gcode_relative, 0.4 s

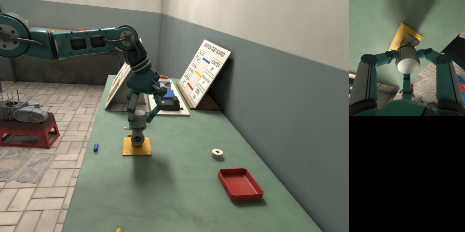R 544 84 908, -9 0 -100, -99 5 9, 48, tips 0 -31 152, 29 17 152, -28 16 152. Base. Camera 458 -611 1234, 26 88 -41, 97 -24 10

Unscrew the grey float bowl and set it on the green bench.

G91 G1 X0.4 Y-0.5 Z2.4 A0.0 B0.0 C0.0 S32.9
